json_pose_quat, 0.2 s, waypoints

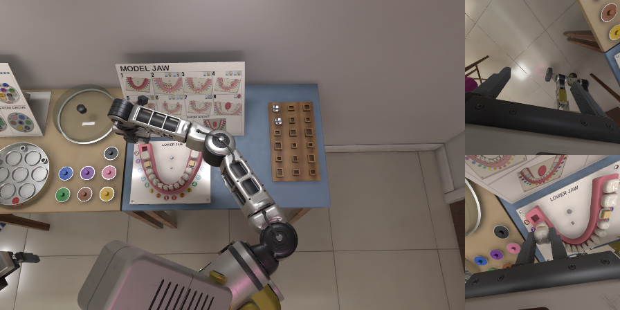R 584 -101 145, -1 0 -100, -74 -68 1, 25. L 414 375 259, 0 0 -100, 0 -100 0, 110. Base. Camera 60 -99 1207, 26 -19 -95, -61 -79 -1
{"right": {"position": [0.584, -0.101, 0.145], "rotation": [0.003, 0.915, -0.403, -0.003], "gripper": 0.025}, "left": {"position": [0.414, 0.375, 0.259], "rotation": [0.000, -1.000, 0.000, 0.000], "gripper": 0.110}, "base": [0.000, 0.000, 0.000]}

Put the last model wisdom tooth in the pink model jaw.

{"right": {"position": [0.598, -0.090, 0.131], "rotation": [0.000, 0.966, -0.259, 0.003], "gripper": 0.000}}
